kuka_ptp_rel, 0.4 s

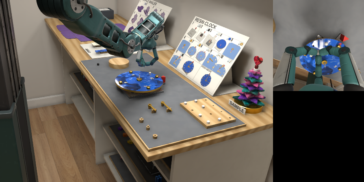R joints -49 49 56 33 -82 125, 418 478 930, 0 0 -100, 27 -96 0, 7, tips 0 -12 136, 9 5 136, -10 6 136. Torso joints 688. Base. Camera 116 -837 1467, 18 88 -45, 98 -18 4

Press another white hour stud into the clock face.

PTP_REL {A1 -1.33, A2 0.11, A3 -3.90, A4 0.89, A5 2.19, A6 -2.96}
GRIP(0.0)
